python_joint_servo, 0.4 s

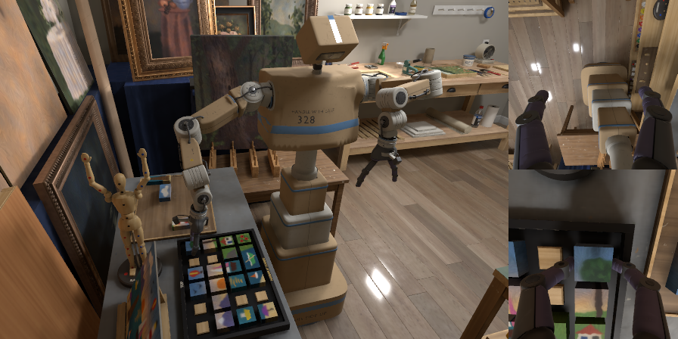R joints 48 68 -71 78 -67 -21 -84, 312 -572 777, 0 -19 -98, -100 0 0, 46, tips 0 -32 146, 0 31 146. L joints 110 7 -101 88 -83 20 -100, 396 105 1023, 0 0 -100, 0 -100 0, 126, tips 0 75 146, 0 -74 147. Torso joints 534. Base. Camera 1248 -594 1648, -83 23 -50, 25 97 2
right.servo_j([0.841, 1.187, -1.240, 1.366, -1.166, -0.372, -1.468])
right.gripper.move(0.046)
right.move_thumb(0.000, -0.032, 0.146)
right.move_index(0.000, 0.031, 0.146)
left.servo_j([1.927, 0.130, -1.756, 1.539, -1.442, 0.342, -1.741])
left.gripper.move(0.126)
left.move_thumb(0.000, 0.075, 0.146)
left.move_index(0.000, -0.074, 0.147)
torso.move(0.534)
base.move(0.000, 0.000, 0.000)

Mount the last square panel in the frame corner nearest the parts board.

right.servo_j([0.844, 1.184, -1.239, 1.362, -1.168, -0.372, -1.469])
right.gripper.move(0.048)
right.move_thumb(0.000, -0.034, 0.146)
right.move_index(0.000, 0.033, 0.146)
